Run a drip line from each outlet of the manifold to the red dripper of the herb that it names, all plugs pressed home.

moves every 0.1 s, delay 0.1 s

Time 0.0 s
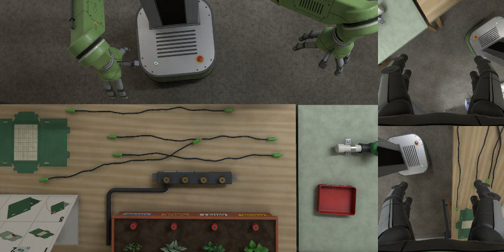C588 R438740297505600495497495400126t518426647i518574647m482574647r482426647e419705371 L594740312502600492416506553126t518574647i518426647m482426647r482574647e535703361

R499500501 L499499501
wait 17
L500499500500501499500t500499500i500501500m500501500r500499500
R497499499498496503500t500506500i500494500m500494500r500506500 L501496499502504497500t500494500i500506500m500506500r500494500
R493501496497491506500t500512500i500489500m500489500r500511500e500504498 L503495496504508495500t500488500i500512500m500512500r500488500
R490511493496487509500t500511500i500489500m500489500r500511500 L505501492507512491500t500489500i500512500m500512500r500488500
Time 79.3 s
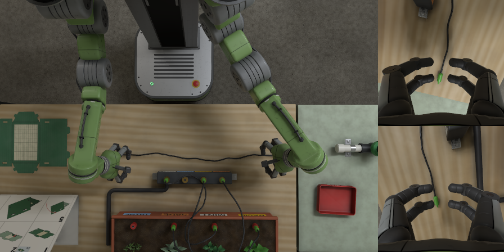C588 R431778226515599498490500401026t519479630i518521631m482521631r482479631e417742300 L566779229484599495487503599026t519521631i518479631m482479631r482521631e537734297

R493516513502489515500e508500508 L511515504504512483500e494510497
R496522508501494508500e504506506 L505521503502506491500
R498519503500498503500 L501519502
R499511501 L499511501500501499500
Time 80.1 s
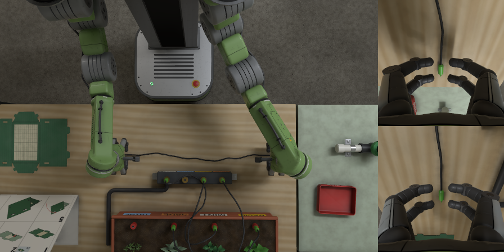C588 R428787229500600500500500400026t519479630i518521631m482521631r482479631e419744303 L569787230500600501499499600026t519521631i518479631m482479631r482521631e535739297

R500513501 L498513501
R500517501 L498518501500501500500
R500516501 L499517500
R499514501 L499513501
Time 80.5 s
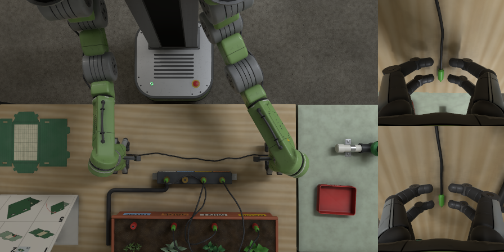C588 R428792229500600500500500400026t519479630i518521631m482521631r482479631e419746304 L569793230500600501500499600026t519521631i518479631m482479631r482521631e534740298

R499510501t500502500i500497500m500497500r500503500 L499509502t500498500i500503500m500503500r500497500
R499505501t500504500i500495500m500495500r500505500 L499505502t500496500i500505500m500505500r500495500
R499502501t500504500i500495500m500495500r500505500 L500502501t500496500i500505500m500505500r500495500
R500502501t500504500i500495500m500495500r500505500 L499501500t500496500i500505500m500505500r500495500
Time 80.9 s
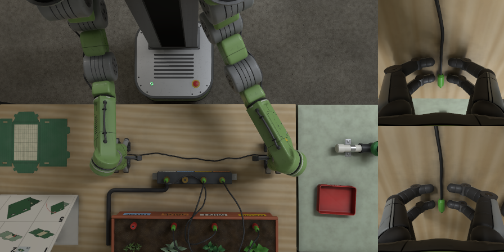C588 R428796229500600500500500400019t519482630i518517631m482517631r482482631e419749304 L569797230500600500500500600019t519518631i518483631m482483631r482517631e534742298

Ri500495500m500495500r500505500 L499501501t500497500i500505500m500505500r500495500
Rt500503500i500495500m500495500r500505500 Lt500497500i500505500m500505500r500495500
Rt500503500i500495500m500495500r500505500 Lt500497500i500505500m500505500r500495500
Rt500504500i500495500m500500499r500500499 Lt500496500i500505500m500500499r500500499
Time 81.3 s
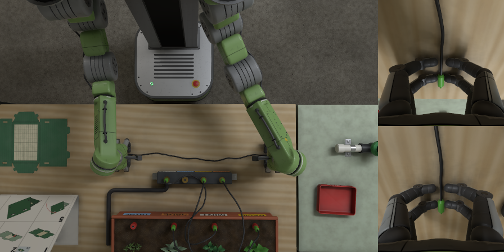C588 R428797229500600500500500400011t519485630i518512631m482514631r482486631e419749305 L569797230500600500500500600011t519514631i518488631m482487631r482514631e534742298

R499501501t500504500i500495500m500500499r500500499 Lt500496500i500505500
Rt500504500i500495500 Lt500496500i500505500m500500499r500500499
Rt500504500i500495500 Lt500496500i500505500
Rt500504500i500495500 Lt500496500i500505500
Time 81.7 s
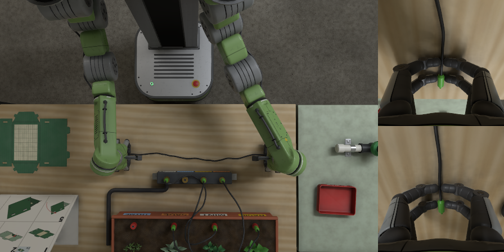C588 R428797229500600500500500400002t519489631i518508631m482514630r482486630e419749304 L569797230500600500500500600002t519510631i518492631m482486630r482514631e534742298

Rt500504499i500494499 Lt500495499i500506499
Rt500500499i500498499 Lt500497497i500506496m500505497r500495497
Rt500507495i500488492m500489494r500512494 Lt500490492i500517488m500516491r500484491
R499500501t500514490i500479484m500479487r500521487 L499500500t500484487i500525480m500524484r500476484
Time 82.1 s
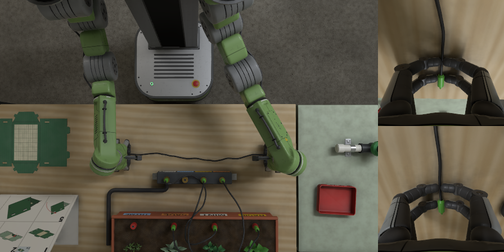C588 R428797229500600500500500400001t519490631i518507631m482513630r482487630e419749304 L569797230500600500500500600000t519510631i518493631m482488629r482513629e534742298

R500493501t500519486i500473477m500474481r500526481 L499492500t500482486i500526478m500525482r500474482
R500485500500500499500 L498483499499499501500t500483487i500526479
R500477499500501495500i500474479m500476483 L497472496497497503500r500476483
R499473498500503490500 L494464493496494505500m500525483
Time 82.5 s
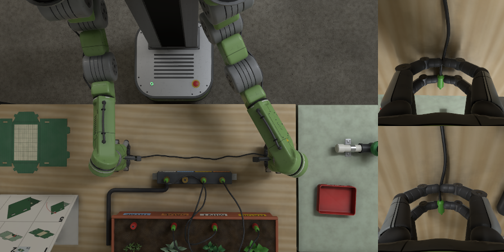C588 R429793229502600500500500400000t519492630i518506630m482511628r482488629e419748304 L568793229499600499499501600000t519509630i518494630m482488629r482511629e534741298

R497471494498505483500 L490456486494490509500i500525480
R495472490496506476500 L485452480492486513500
R492471485494508469500 L480448475490482518500
R489469482492510465500 L476447474490480521500
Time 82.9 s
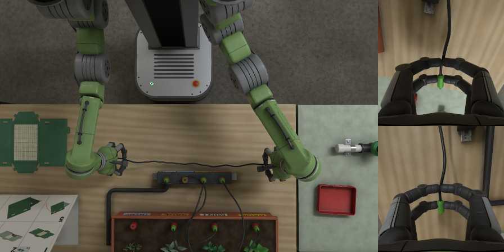C588 R428779224535593494490497401000t519492630i518506630m482511628r482488629e412741302 L562771220482597485477510597000t519509630i518494630m482488629r482511629e537728295

R486466480489511464500 L470450475491479521500
R485465481487511465500e478507504 L463454475492479519500
R486466483487511466500 L454464476493480515500
R488469485487511468500 L447472478494481512500
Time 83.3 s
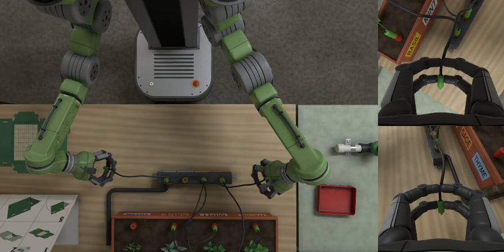C588 R424764215573562472471491405000t519492630i518506630m482511628r482488629e403743304 L547752208465587466446511584000t519509630i518494630m482488629r482511629e535721296

R491475487489510470500e494506505 L441481482495483508500e475511508
R494481490491508473500 L438488486494484504500
R495484491492508477500 L436492490492486505500
R496486491493508480500 L436494493490487507500
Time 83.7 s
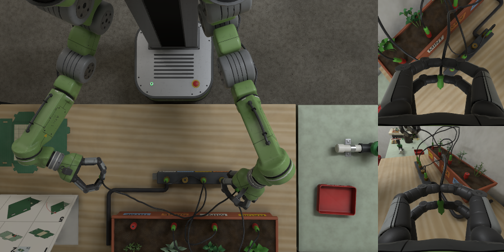C588 R421754209586526456456493411000t519492630i518506630m482511628r482488629e401746306 L520746201468581450427512567000t519509630i518495630m482488629r482511629e523727301

R498488490495507483500 L440497496487490511500
R500488489496506486500 L444499498485492514500
R503489490497505490500 L454501499485494515500
R506490490498504493500 L464504499485496514500
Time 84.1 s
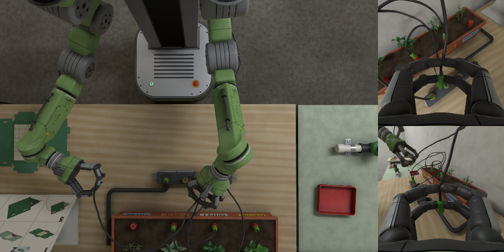C588 R420749205585506448448497415000t519492630i518506630m482511628r482488629e401748307 L499745199464566434418511556000t519509630i518495630m482488629r482511629e517734309

R508492490498504496500 L475505499485496514500
R509492490499503498500 L483506500484496513500
R511492490499502499500 L488505502483496512500
R512491489499502500500 L489504505483497512500
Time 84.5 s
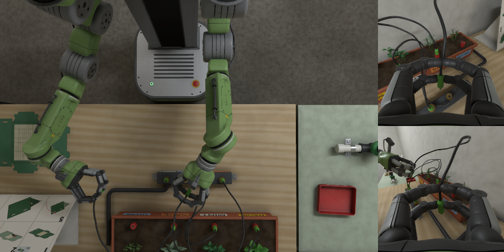C588 R423745200583501444444499417000t519492630i518506630m482511628r482488629e402748306 L488746198458542420413507549000t519509630i518495630m482488629r482511629e514743320

R514491487500503500500 L491504509483497512500
R514491486500503500500 L494505511482497512500
R515491485500503500500 L497507512484496511500
R514492485500504501500 L501508511486495510500
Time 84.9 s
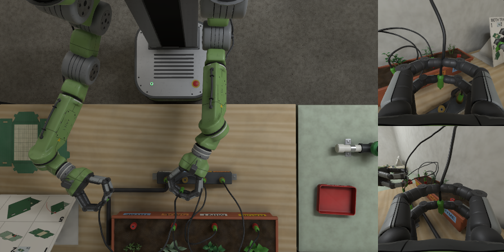C588 R428742194581500441441499419000t519492630i518506630m482511628r482488629e404747304 L485748201458514411410503543000t519509630i518495630m482488629r482511629e514752332

R514493486500504501500 L503507510488494508500
R514493486499503501500 L505506508490494507500
R513494485499503501500 L507503505492492506500
R513495484500503500500 L508500502492490505500
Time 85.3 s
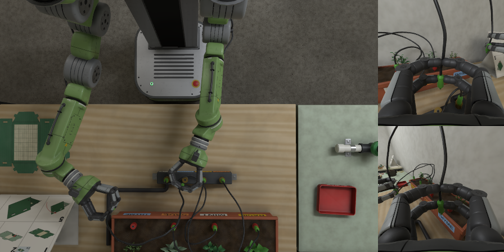C588 R435739186578501437437497422000t519492630i518506630m482511628r482488629e406746300 L487750204467494406406498533000t519509630i518495630m482488629r482511629e515760340

R512496482500504499500 L506500501493488503500
R512497480500504499500 L503500499495487501500
R512498478500503498500 L500500497498486500500
R511500478501503497500 L499498495500487499500
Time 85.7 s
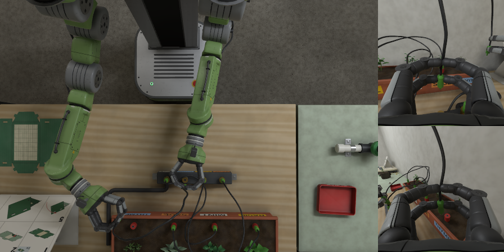C588 R440738179575500434434498425000t519492630i518506630m482511628r482488629e407745297 L489750204482487403402498518000t519509630i518495630m482488629r482511629e515760341

R510507478501503496500 L499504498504488499500
R509515479501503497500 L500514501508490500500
R508521485501503498500 L500524505508492501500
R505524492 L499528507
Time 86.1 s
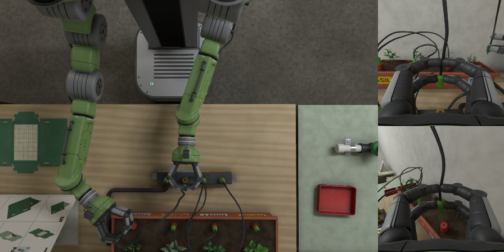C588 R444742169573497431431503427000t519492630i518506630m482511628r482488629e409743289 L489754203498494400400498502000t519509630i518495630m482488629r482511629e515747338

R502523497500501499500 L499526508502498500500
R501517500500501499500 L499520506
R500510501 L499511504500501500500
L500504503
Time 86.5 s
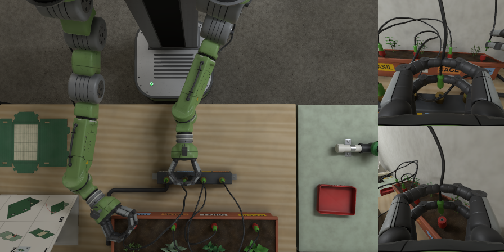C588 R445751167571497430430504429000t519492630i518506630m482511628r482488629e409745287 L488765205501497400400498499000t519509630i518495630m482488629r482511629e515749338

R500499501
hold
hold
hold
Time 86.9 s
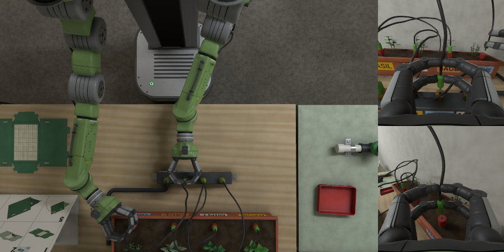C588 R445752167571497430430504429000t519492630i518506630m482511628r482488629e409745288 L488765206500497400400498500000t519509630i518495630m482488629r482511629e515750339

hold
R501499501
L500500501
hold
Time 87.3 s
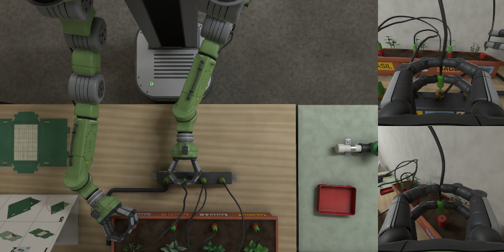C588 R445752167571497430430504429000t519492630i518506630m482511628r482488629e409745287 L488765206500497400400498500000t519509630i518495630m482488629r482511629e515750339

hold
hold
hold
R501501500e500492497 L500502500499500499500
R502504500 L499504499499500498500
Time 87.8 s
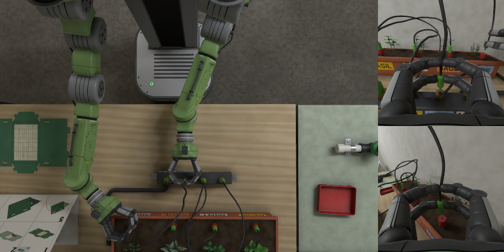C588 R445752167571497430430504429000t519492630i518506630m482511628r482488629e409745287 L488765205500497400400498500000t519509630i518495630m482488629r482511629e515750339

R501506500 L499506500
R500507501 L500507501
R500505501 L501506501
R500505501 L501505501
